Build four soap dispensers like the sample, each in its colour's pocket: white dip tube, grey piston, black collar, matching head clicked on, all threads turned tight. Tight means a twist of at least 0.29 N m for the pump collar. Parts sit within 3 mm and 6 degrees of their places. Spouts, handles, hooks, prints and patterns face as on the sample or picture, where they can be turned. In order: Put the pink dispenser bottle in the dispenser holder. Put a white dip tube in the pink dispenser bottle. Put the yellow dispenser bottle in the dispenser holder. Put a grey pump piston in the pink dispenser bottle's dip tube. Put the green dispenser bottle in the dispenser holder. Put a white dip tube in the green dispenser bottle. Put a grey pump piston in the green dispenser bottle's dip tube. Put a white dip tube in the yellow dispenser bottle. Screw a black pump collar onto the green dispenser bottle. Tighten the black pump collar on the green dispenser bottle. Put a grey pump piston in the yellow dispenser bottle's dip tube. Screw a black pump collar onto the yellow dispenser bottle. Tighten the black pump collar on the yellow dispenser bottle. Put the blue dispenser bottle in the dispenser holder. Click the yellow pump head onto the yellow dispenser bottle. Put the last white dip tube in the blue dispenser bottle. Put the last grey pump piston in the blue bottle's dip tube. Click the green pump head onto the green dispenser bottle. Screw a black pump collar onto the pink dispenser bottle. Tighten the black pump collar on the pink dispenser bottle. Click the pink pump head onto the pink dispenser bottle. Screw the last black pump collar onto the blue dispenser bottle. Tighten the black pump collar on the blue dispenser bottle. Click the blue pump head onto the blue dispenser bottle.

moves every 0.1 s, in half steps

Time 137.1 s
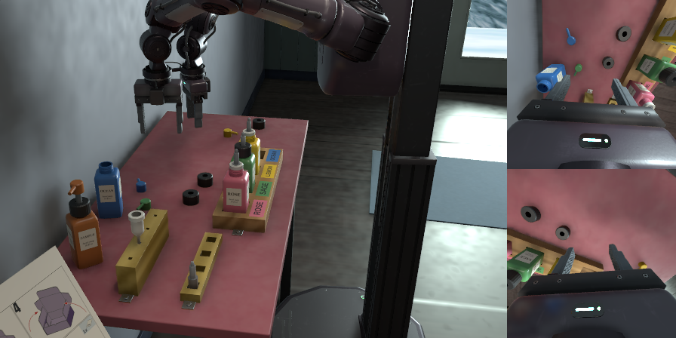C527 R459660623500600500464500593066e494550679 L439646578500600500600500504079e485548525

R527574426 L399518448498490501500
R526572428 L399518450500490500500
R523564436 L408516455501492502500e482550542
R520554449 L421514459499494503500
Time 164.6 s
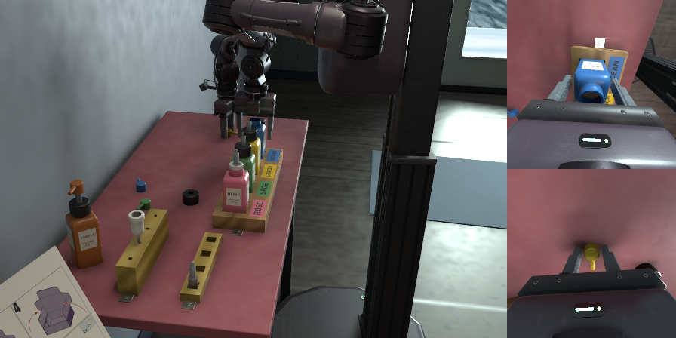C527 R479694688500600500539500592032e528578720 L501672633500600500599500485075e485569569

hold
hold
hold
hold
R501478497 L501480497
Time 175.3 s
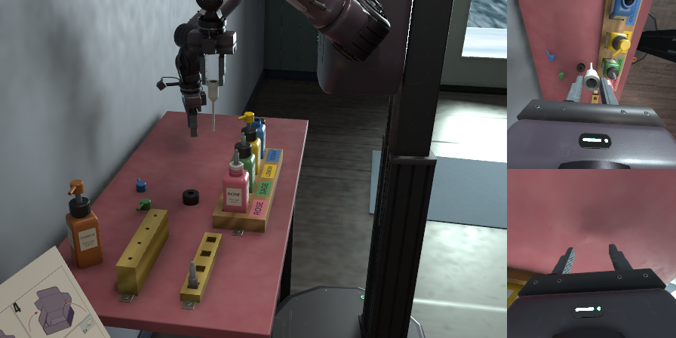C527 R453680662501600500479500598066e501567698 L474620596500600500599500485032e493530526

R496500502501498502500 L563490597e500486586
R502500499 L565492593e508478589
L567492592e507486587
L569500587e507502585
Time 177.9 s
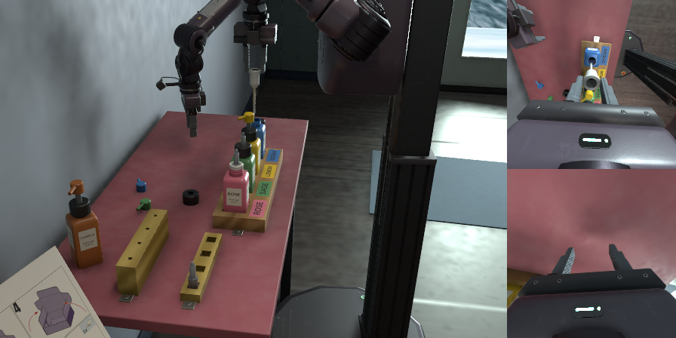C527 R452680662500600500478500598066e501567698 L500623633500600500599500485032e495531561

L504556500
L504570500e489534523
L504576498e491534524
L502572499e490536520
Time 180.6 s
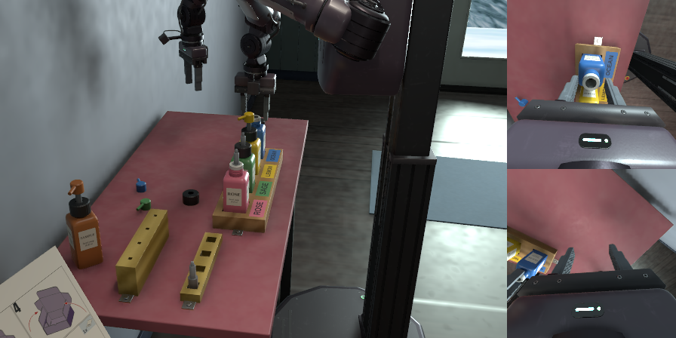C527 R454647673499600500454500589066e514554709 L501658633500600500599500485050e489549570

R504434518502486499500 L501478497
R503456512502492499500 L500456496
R503474505 L499432483
R504484503 L496416467
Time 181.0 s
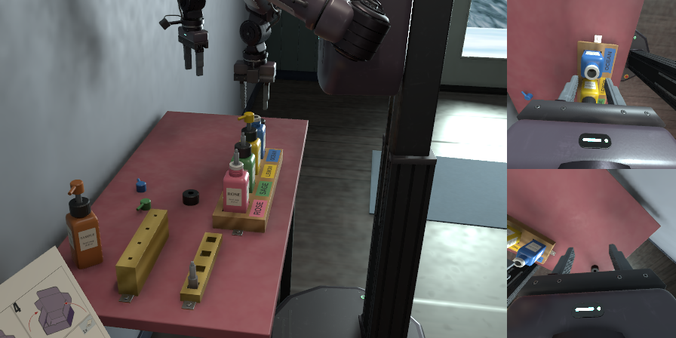C527 R454637676500600500447500585066e518548709 L500649632500600500599500485050e490544566

L490420436e502446428
L483436411
R501498497 L479458393
R501498497500498500500 L477478385498500501484
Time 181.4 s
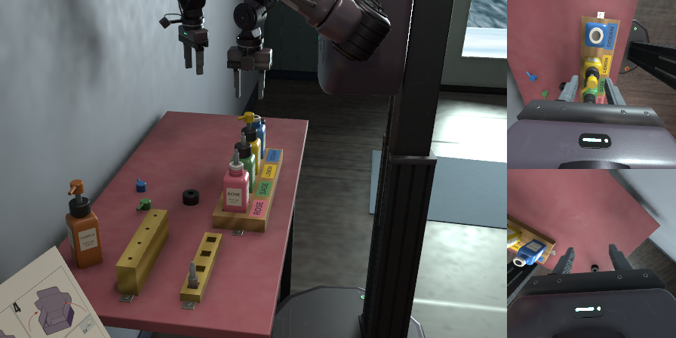C527 R454636676500600500447500585066e518548709 L496634611500600501599500485050e489534546

L477492385e507488393
R502498499500500500500 L477500385e515494394
L478506387e520502391
L477512385e526510395
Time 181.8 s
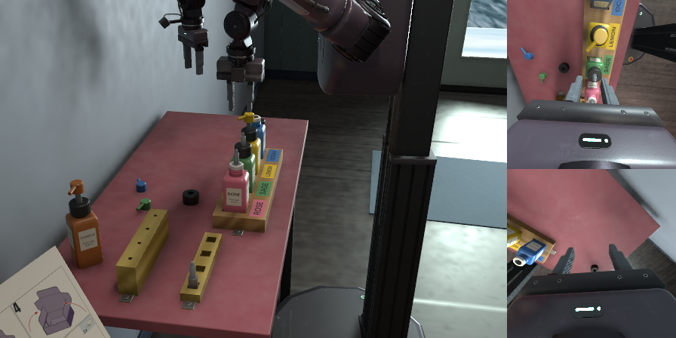C527 R454636676500600500447500585066e518548709 L491635586500600500599500485034e493533521

L476516383e533516396
L477518385e539520400
L477520385e546524406
L478520387e552534407
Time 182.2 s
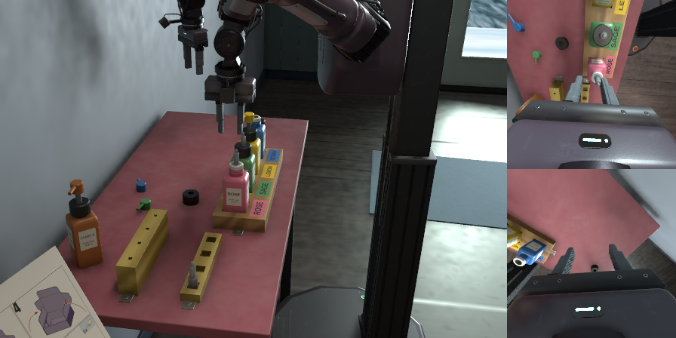C527 R454636676500600500447500585066e518548709 L485639561500600500599500485034e502537498

L478522387e554556408
L476526387
L475528386
L476526387
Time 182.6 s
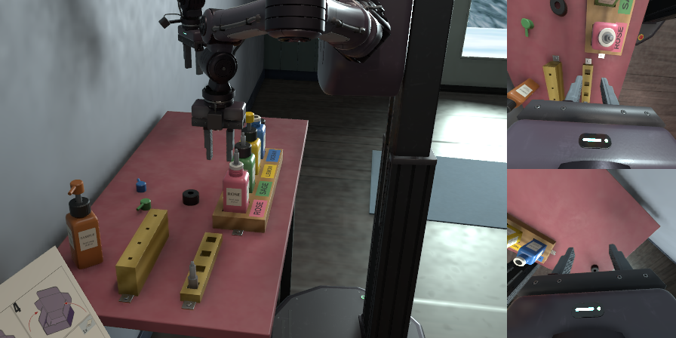C527 R454636676500600500447500585066e518548709 L480645539500600500599500485034e516550479

L477528389
L476530387e555556461
R503500501 L474532388e549560468
L474534388e541550479
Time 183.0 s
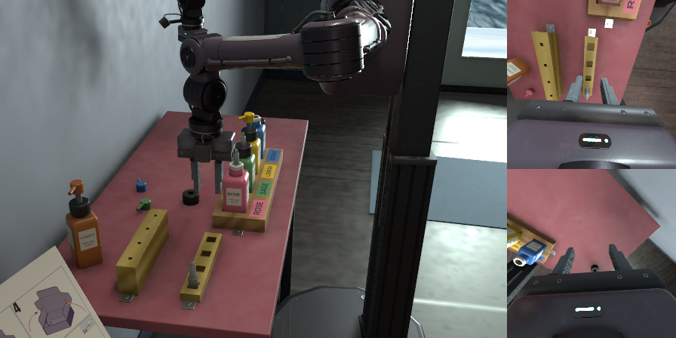C527 R454636676500600500447500585066e518548709 L475653511500600501599500485034e530563469

L475536390498500501500e531540486
L477538394e522530490
L480538406
L482536424
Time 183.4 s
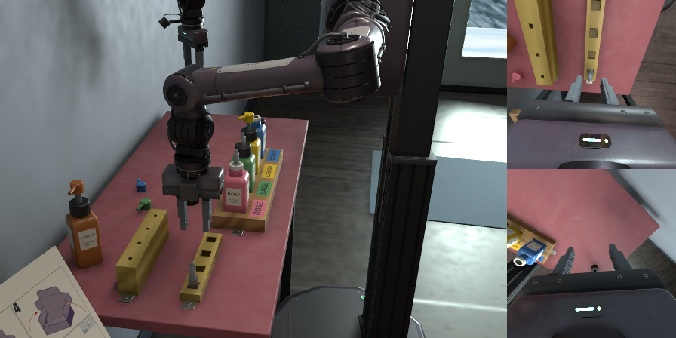C527 R454636676500600500447500585066e518548709 L470662489500600500599500485034e537570467

L488532450
L494524474
L497514488
L501508497
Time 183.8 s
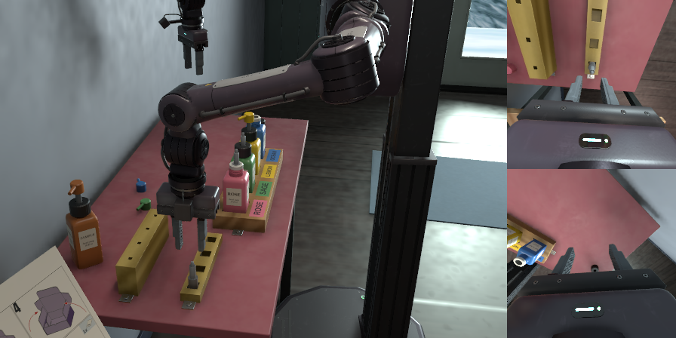C527 R454636676500600500447500585066e518548709 L469667483500600500599500485034e536570467

L501504502
L501500502
hold
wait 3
R504500503 L504496503
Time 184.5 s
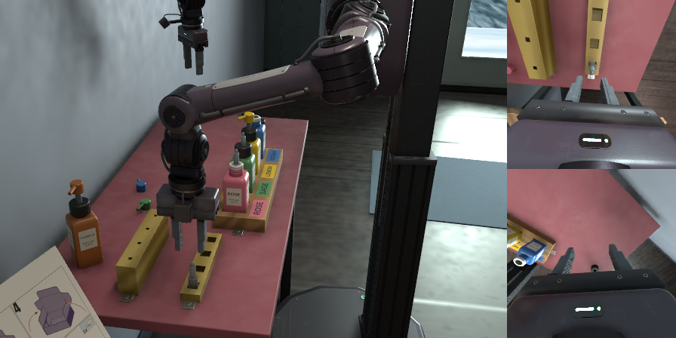C527 R454636676500600500447500585066e518548709 L469667483500600500599500485034e536570467

R504500505 L503496505
hold
hold
hold
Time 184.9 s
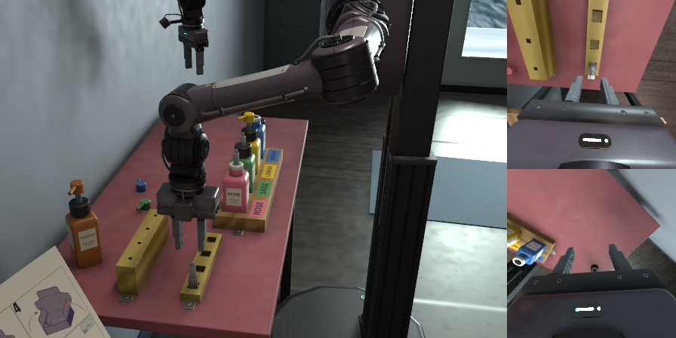C527 R454636677500600500447500585066e518548710 L469667484500600500599500485034e536570467

L504516503
Re494502496 L504532503e486510504
L504538503
L504538503
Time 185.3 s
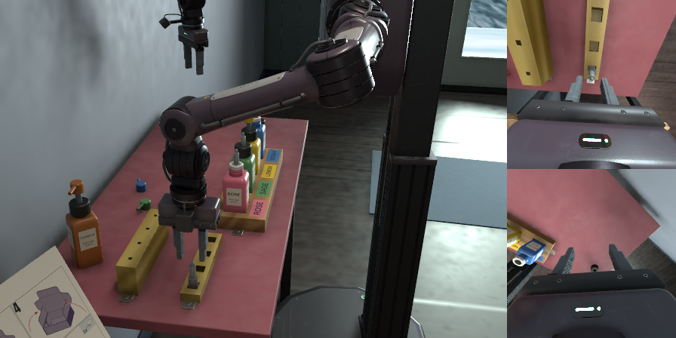C527 R454636676500600500447500585066e518548710 L469674484500600500599500485034e534572468

L501534502
L503532501
L503530501
L503526501
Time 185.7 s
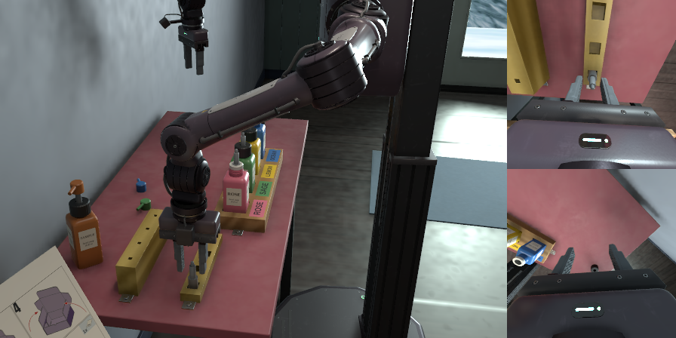C527 R454636676500600500447500585066e518548710 L469682484500600500599500485034e531573469

L503514501
hold
hold
L503498501500500500472
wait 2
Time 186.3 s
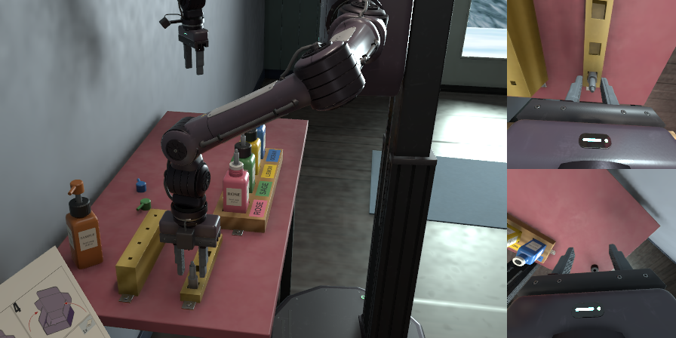C527 R454636676500600500447500585066e518548710 L469683484500600500599500485034e530573469

hold
hold
hold
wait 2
L503476501
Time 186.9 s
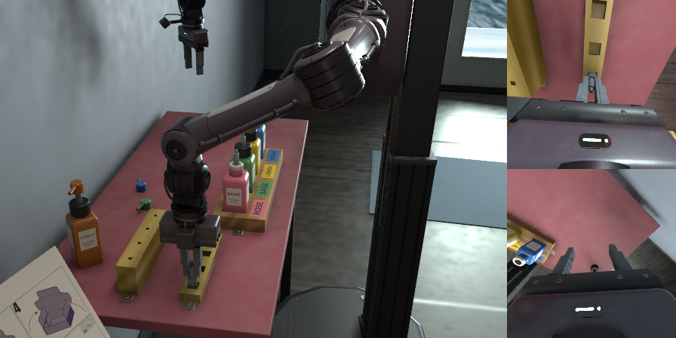C527 R454636676500600500447500585066e518548710 L469683484500600500599500485011e530573469

L501454506
L492440530
L486436560
L481442586
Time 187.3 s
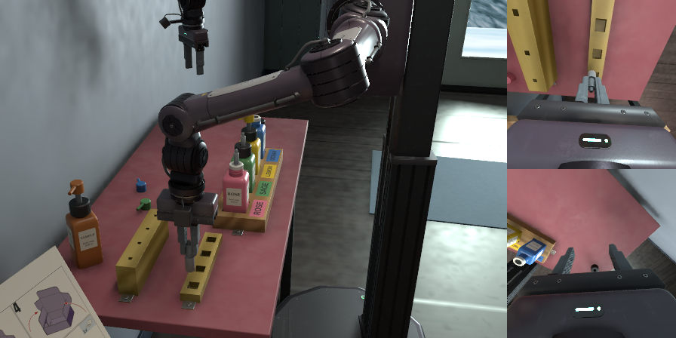C527 R454636676500600500447500585066e518548710 L467671491500600500599500485011e531572469

L478452605
R501500502 L482460612
L487464614
L493466613
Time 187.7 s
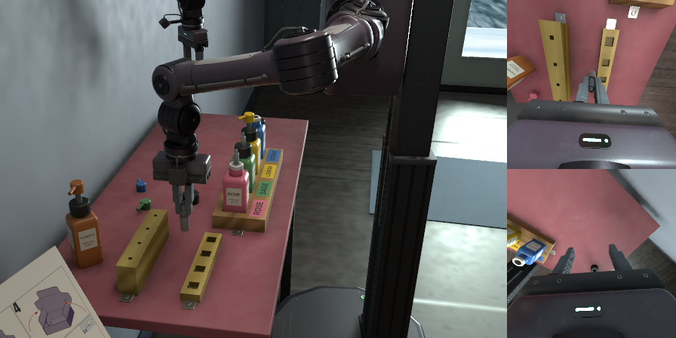C527 R454636677500600500447500585066e518548710 L463663511500600500599500485011e519569474

L497466616e429480546
L501468616e430466553
L503470616e431456561
L509472615e435462568
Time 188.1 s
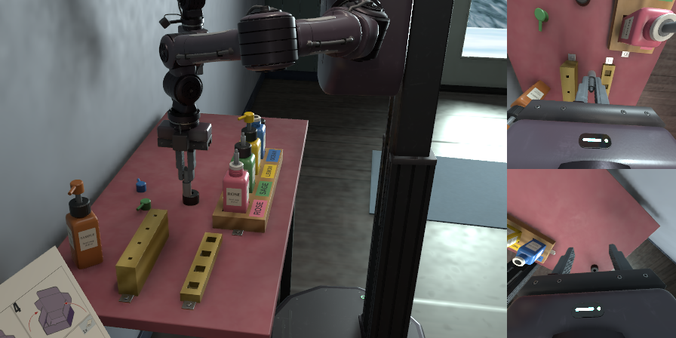C527 R454636677500600500447500585066e518548710 L462656537500600500599500485011e504562485

L514472615e438464575
L518470615e445460581
L524470613e450470583
L530474612e458468586
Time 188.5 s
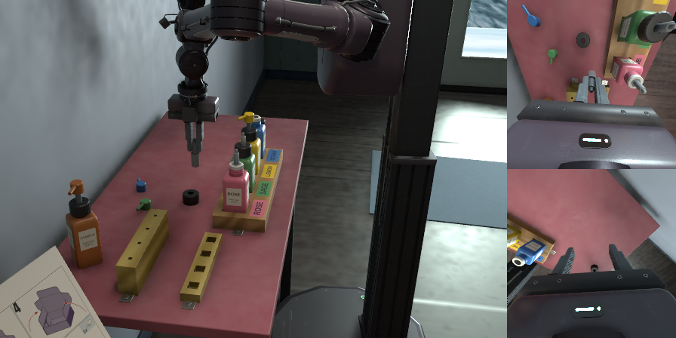C527 R454636677500600500447500585066e518548710 L465649566500600499599500485011e492554502

L532476611e463468592
L535474609e470478591
L542474609e474490591
L547476606e483484596
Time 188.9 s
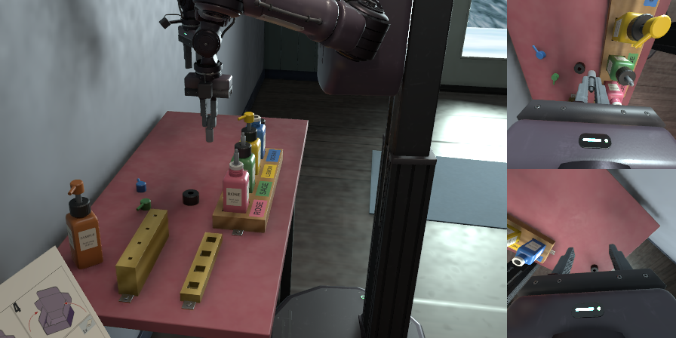C527 R454636677500600500447500585066e518548710 L471645587500600499599500485011e485549522

L551478604e494472600
L555480600e499480598
L560482600e502494594
L563486597e506502594
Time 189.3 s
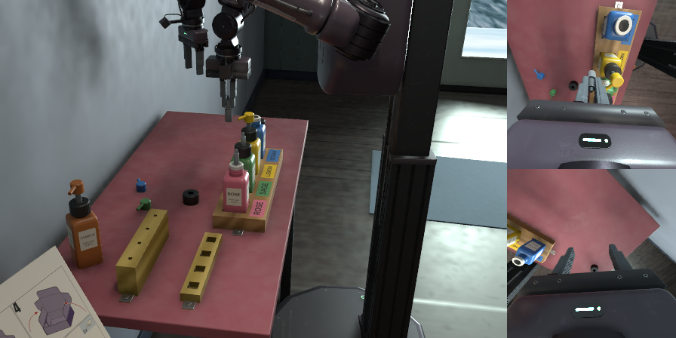C527 R454636677500600500447500585066e518548710 L484640614500600499599500485011e484544545

L565490593e513504593
L564496581e517506583
L557502566
L541506545
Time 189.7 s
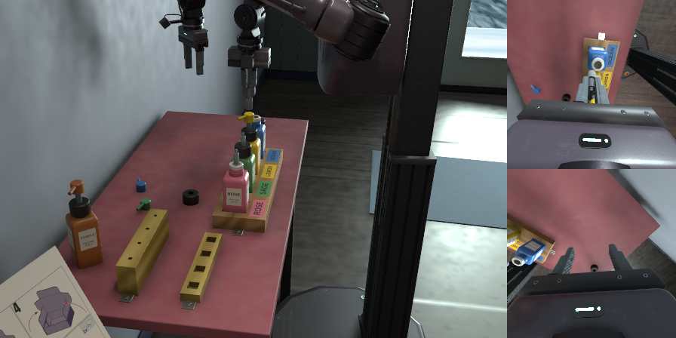C527 R454636677500600500447500585066e518548710 L496639631500600499599500485011e488545563

L525510526
L514512511
L507510501
L504504498
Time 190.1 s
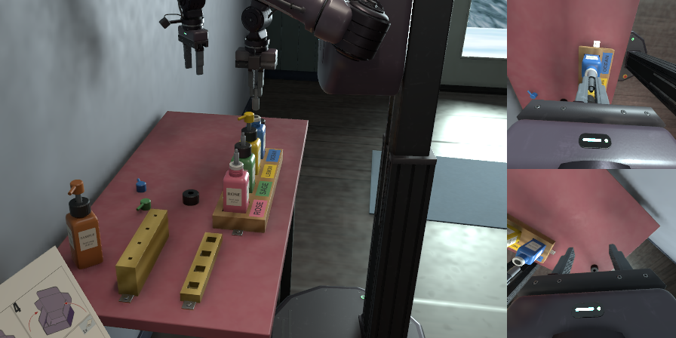C527 R454636677500600500447500585066e518548709 L501641637500600500599500485011e489547568

hold
hold
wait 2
L501500493
hold
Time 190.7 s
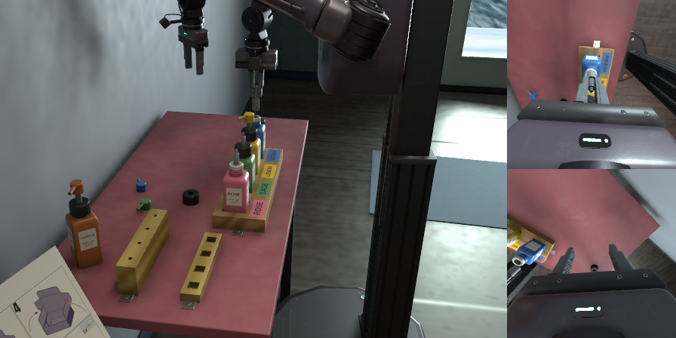C527 R454636677500600500447500585066e518548710 L501642637500600500599500485011e489548568

hold
hold
hold
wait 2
L500504487
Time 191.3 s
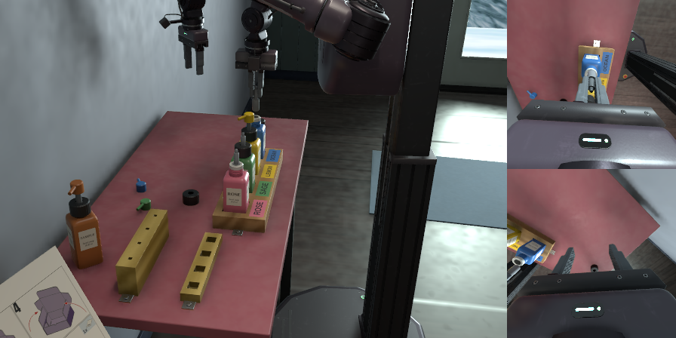C527 R454636677500600500447500585066e518548710 L501642636500600500599500485011e488548568

L499510478
L499510483
L501510493
L503516496
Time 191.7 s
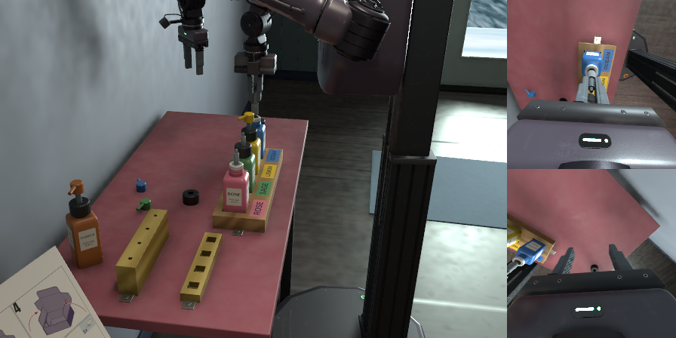C527 R454636677500600500447500585066e518548710 L501644633500600500599500485011e487549566

L502520499
L502522499
L501522497
L503524496
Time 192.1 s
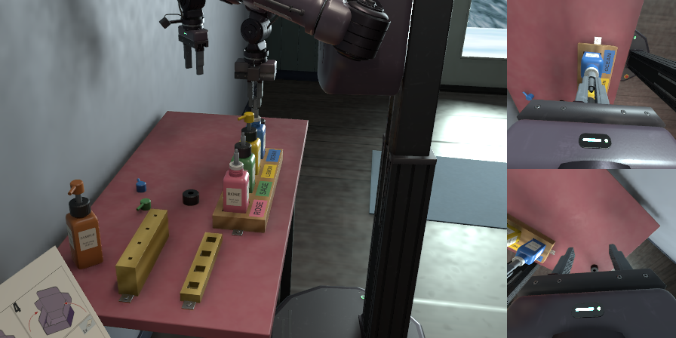C527 R454636677500600500447500585066e518548710 L501649634500600500599500485011e487551567

L503526496
L501526497
L502524499
hold
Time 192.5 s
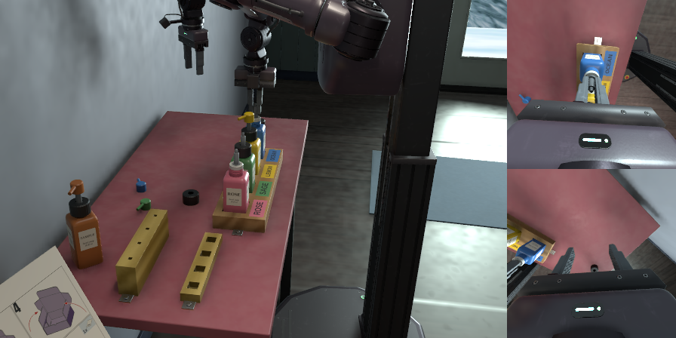C527 R454636677500600500447500585066e518548710 L501654634500600500599500485011e486554568

L503506496
L503502496
hold
hold
L501500497500500500518
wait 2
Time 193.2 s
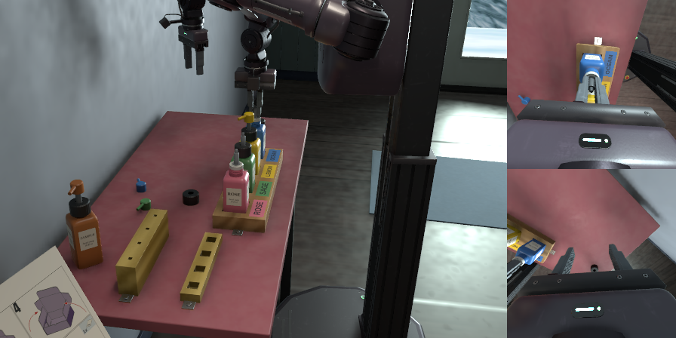C527 R454636677500600500447500585066e518548710 L501655634500600500599500485011e486555568

hold
hold
hold
L504494498
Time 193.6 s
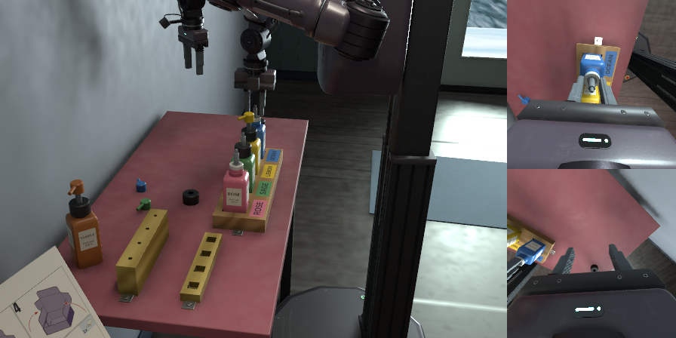C527 R454636677500600500447500585066e518548710 L501655633500600500599500485029e486555568

L504478498
L498460496e505472491
L484444490
L464438484
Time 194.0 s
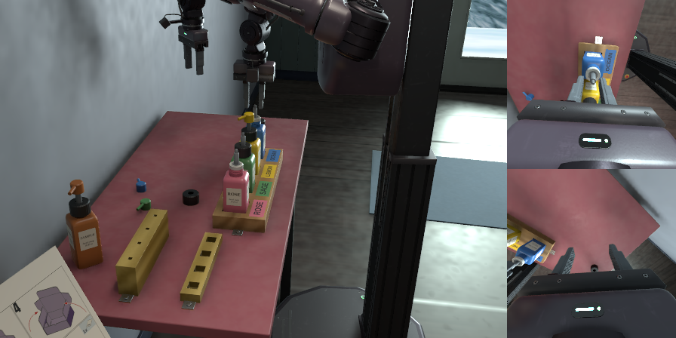C527 R454636677500600500447500585066e518548710 L499647633500600500599500485029e487550565

L435466469500498500500
L411500455500496500520
L402520446502494499500
L404528441500494500500
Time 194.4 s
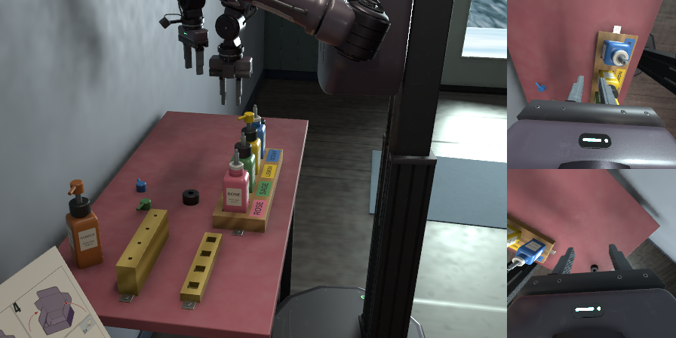C527 R454636677500600500447500585066e518548709 L484644626500600500599500487029e484548554

L410534438500494500500e489512461
L415536436501494502500
L420536432501494502500
L422538426500494500500
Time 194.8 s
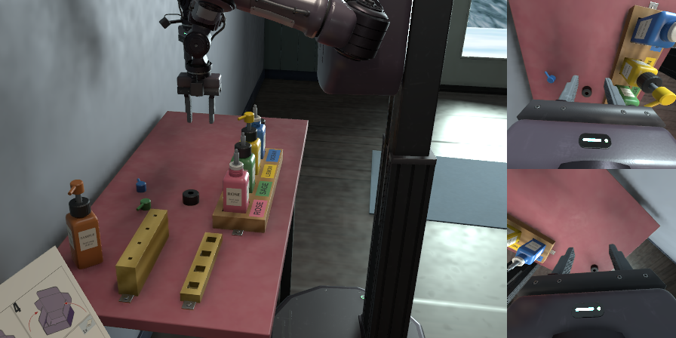C527 R454636677500600500447500585066e518548710 L462653610500600500600500492049e482552545

L422540424500494500500
L428542421501494502500
L434544420501494502500e495522471
L439546416498494501500
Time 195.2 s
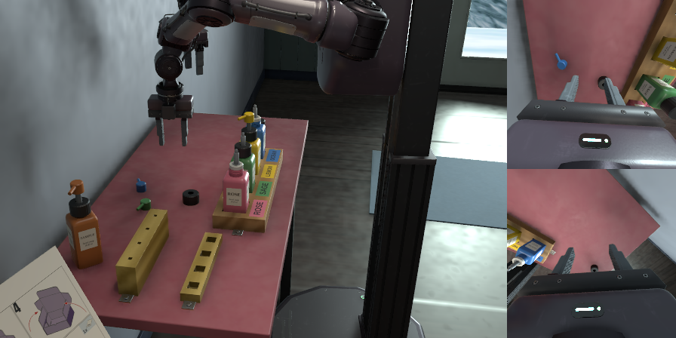C527 R454636677500600500447500585066e518548710 L447661595500600501600500496049e480557537

L442546414498494501500e495542469
L448550416501494502500e496550467
L458552425e497554470
L469546439501498502500e500550480
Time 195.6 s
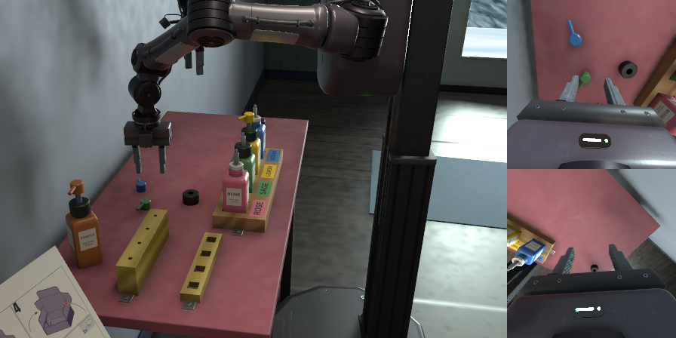C527 R454636677500600500447500585066e518548710 L433674576500600500600500500049e480566529

Re492496493 L481536458
L492526477500498500500
L498516492
L503514496
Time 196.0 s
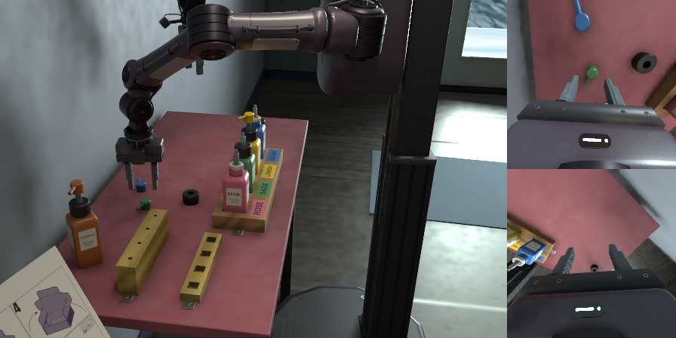C527 R454636677500600500447500585066e518548710 L430681569500600501600500501049e480571528

L501504497
hold
hold
hold
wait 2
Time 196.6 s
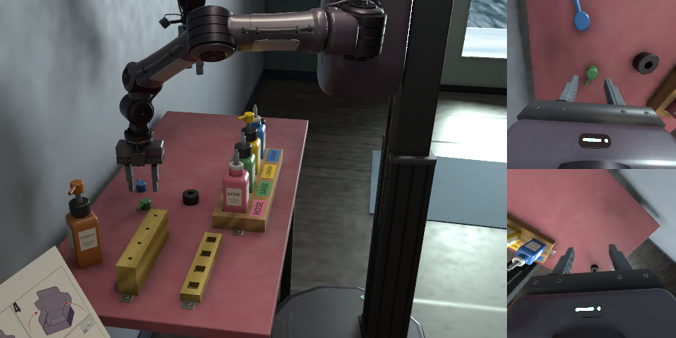C527 R454636677500600500447500585066e518548710 L430682569500600501600500501049e480571528

L503498501
hold
hold
hold
L504516498500502500500
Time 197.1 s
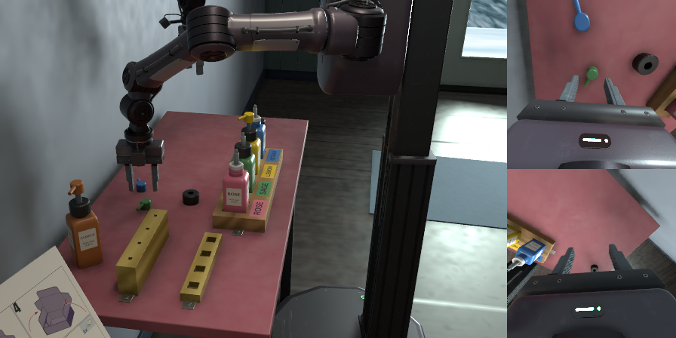C527 R454636677500600500447500585066e518548710 L430681570500600501600500502049e480571529

L504534500498506501500e501538513
L504540500e501544513
L504538498e500538515
L502534499
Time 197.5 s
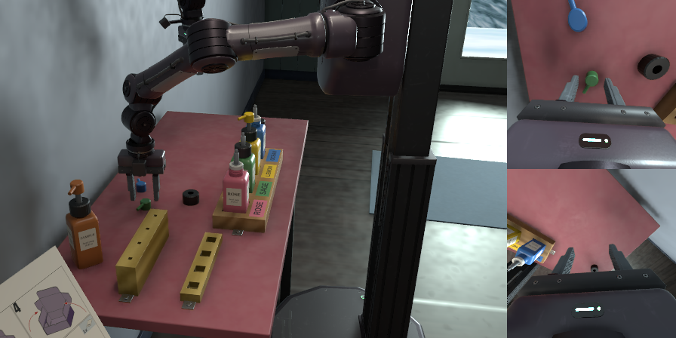C527 R454636677500600500447500585066e518548710 L430690570500600500600500499049e480579530

L504530498
L504516498
hold
hold
